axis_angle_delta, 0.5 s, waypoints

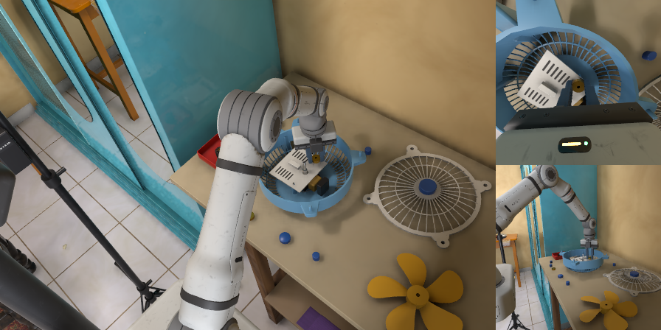R 634 209 59, 1 0 -100, 74 -67 1, 22. Camera 20 -334 1095, 36 51 -78, 68 -72 -16

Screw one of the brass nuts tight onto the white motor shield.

position: -0.1 0.0 0.1; rotation: 0.01 0.01 -1.00 61.4; gripper: 0.0
